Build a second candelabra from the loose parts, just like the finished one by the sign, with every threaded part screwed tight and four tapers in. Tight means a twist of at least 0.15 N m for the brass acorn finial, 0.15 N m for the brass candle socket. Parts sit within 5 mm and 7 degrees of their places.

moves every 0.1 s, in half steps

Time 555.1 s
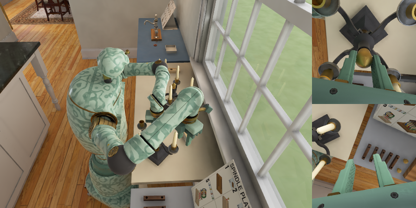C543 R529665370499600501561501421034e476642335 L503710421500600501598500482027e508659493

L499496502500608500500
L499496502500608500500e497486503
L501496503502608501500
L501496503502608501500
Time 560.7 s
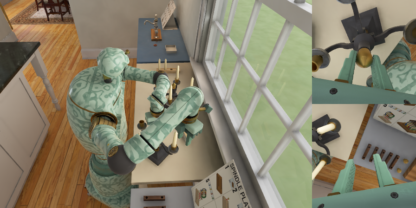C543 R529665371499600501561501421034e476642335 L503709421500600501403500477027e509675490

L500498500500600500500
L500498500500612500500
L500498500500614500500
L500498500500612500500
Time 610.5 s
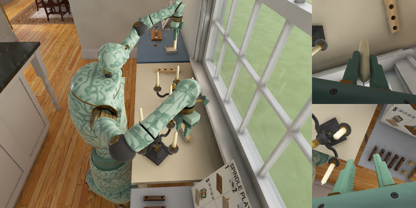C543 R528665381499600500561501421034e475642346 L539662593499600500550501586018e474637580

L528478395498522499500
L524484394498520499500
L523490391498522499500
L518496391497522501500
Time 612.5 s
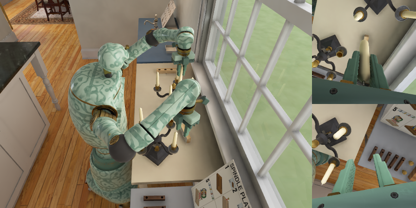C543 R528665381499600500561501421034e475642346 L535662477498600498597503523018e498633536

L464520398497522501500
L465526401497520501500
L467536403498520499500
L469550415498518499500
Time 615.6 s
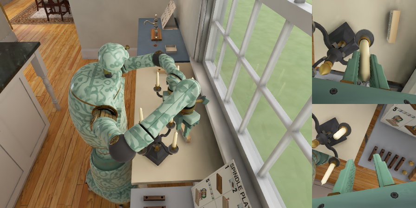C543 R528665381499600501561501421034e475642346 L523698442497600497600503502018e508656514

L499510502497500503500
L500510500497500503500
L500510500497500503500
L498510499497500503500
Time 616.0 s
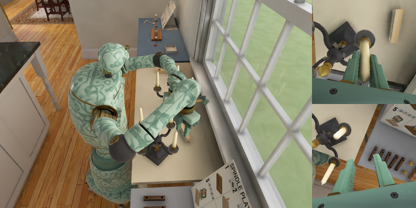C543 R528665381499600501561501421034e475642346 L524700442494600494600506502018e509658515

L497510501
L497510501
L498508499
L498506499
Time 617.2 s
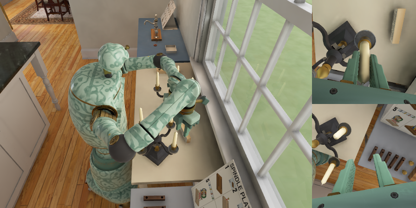C543 R528665381499600501561501421034e475642346 L523702442494600493600506502018e510660516

L498500499500500500516
hold
hold
hold
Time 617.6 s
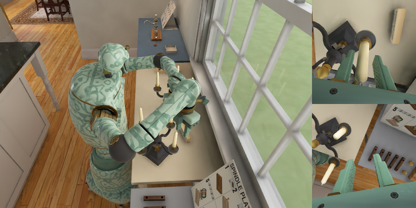C543 R528665381499600501561501421034e475642346 L523702442494600493600507502034e510660516

L499494502
L499484502
L501468503
L503450503
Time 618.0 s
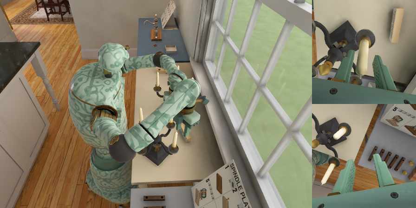C543 R528665381499600501561501421034e475642346 L524698443494600493600506502034e509658516

L502434505
L502422507
L502420518
L500422534
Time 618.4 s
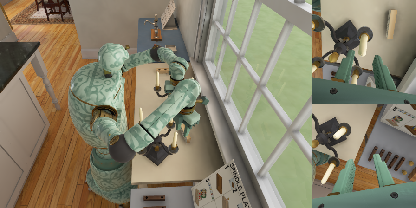C543 R528665381499600501561501421034e475642346 L524682445494600493600506502034e505648515

L495434556
L490452580
L488468598503500499500
L488480609e491494600
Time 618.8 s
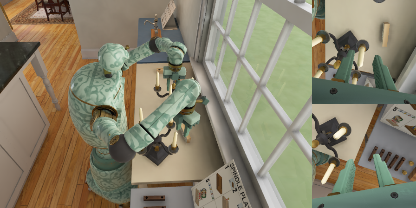C543 R528665381499600501561501421034e475642346 L523672463495600494600505502034e503640529

L486490613503500499500e488502603
L486496615504500500500e482506602
L486498615504500500500e472502599
L486500615504500500500
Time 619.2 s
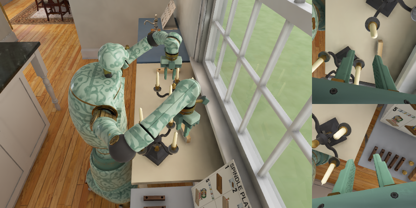C543 R528665381499600501561501421034e475642346 L521671487496600495600504502034e499641551

L486500615
L486500615503500499500
L486502615503500497500
L486502615
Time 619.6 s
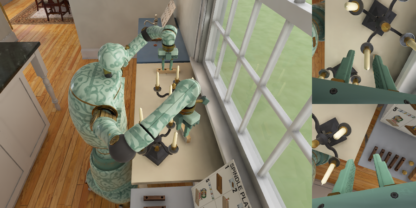C543 R528665381499600501561501421034e475642346 L518671511498600497600502502034e488642571

L486502613504500500500
L488502615504500500500
L488504615504500500500
L486508613504500500500
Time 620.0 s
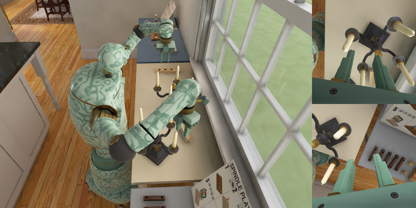C543 R528665381499600501561501421034e475642346 L516672535499600498600501503034e474645586

L487516606
L488526596503500499500
L492530576503500499500
L495528552
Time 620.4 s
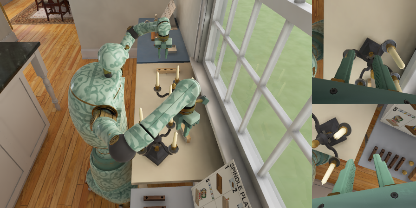C543 R528665381499600501561501421034e475642346 L514677554500600499600500502034e462650595

L496520526
L498510510
hold
hold
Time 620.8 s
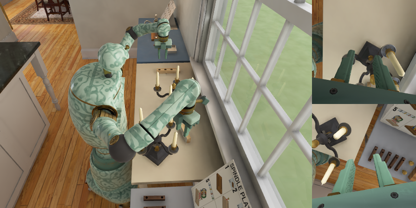C543 R528665381499600501561501421034e475642346 L513679556500600500600500502034e460652596

hold
hold
hold
hold
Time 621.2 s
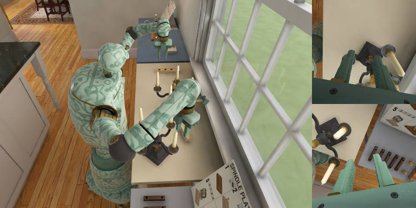C543 R528665381499600501561501421034e475642346 L513679556500600500600501502034e460652596

hold
hold
hold
hold
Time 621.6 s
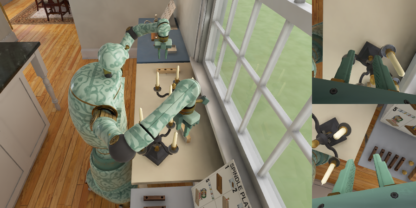C543 R528665381499600501561501421034e475642346 L514679556500600500600500502034e460652596

done
